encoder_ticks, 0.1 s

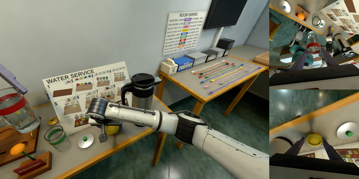R joints 57 3 -71 81 34 -96 -100, 526 11 24, 35 -9 -93, 24 97 0, 87. L joints 104 48 -82 67 134 -115 93, 443 248 353, -36 -52 -78, 82 -57 -1, 67. Torso joints 347. Base. Head -14 38. Camera 154 -21 549, 77 -19 -61, -24 -97 0
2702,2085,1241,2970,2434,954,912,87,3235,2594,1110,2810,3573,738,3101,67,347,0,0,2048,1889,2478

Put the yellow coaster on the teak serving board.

2701,2085,1241,2973,2434,952,913,50,3236,2594,1111,2809,3574,737,3102,57,347,0,0,2048,1889,2478
